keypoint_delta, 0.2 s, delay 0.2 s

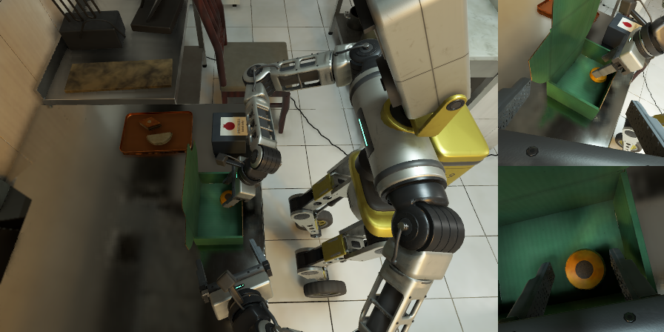R -52 791 374, -49 87 -1, -3 0 100, 64. L -37 646 156, -31 52 80, 93 0 37, 110. Base. Camera 846, 1 86 51, 100 -2 0

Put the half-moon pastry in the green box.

R488450562494491492482493482 L500500500 B500500500
